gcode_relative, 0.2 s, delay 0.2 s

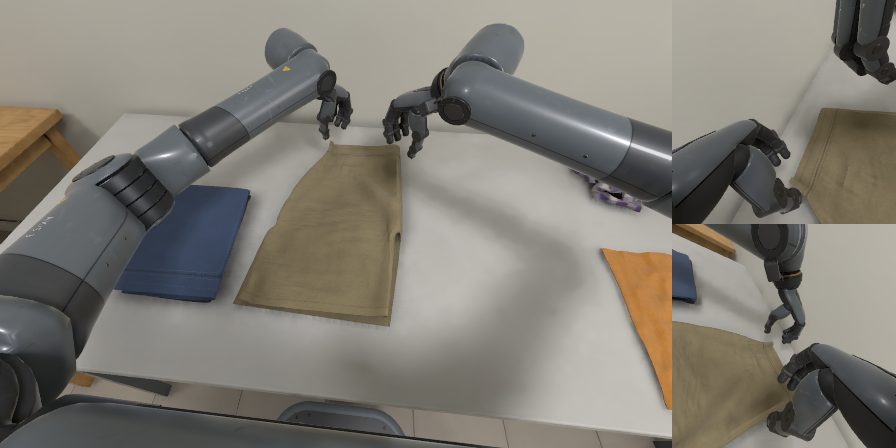R 628 -79 938, 0 0 -100, 80 59 0, 41, tips 16 18 124, 26 75 125, 6 76 125, -15 76 121. L 739 74 888, 0 1 -100, -85 53 1, 42, tips 17 -18 124, 26 -76 125, 6 -76 125, -15 -77 121. Base. Head 6 53. Camera 124 7 1314, 60 6 -80, 10 -100 0

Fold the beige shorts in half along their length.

T1 G91 G1 X29.8 Y-0.4 Z-17.7 A0.0 B0.4 C-5.1 S40.9
T2 G91 G1 X4.9 Y-3.6 Z-8.5 A0.4 B0.4 C4.0 S41.6
